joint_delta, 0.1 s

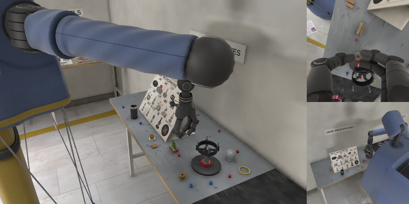R joints 83 64 -104 118 -73 -13 133, 592 -396 141, 1 0 -100, 98 18 1, 10, tips 0 -18 158, 15 15 160, -15 15 160. Torso joints 866. Base. Camera -54 -1106 797, 50 74 -45, 82 -57 -3

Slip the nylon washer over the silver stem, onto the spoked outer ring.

R514528505463494520459490t500506497i500495498m500495498 T501 B500500500
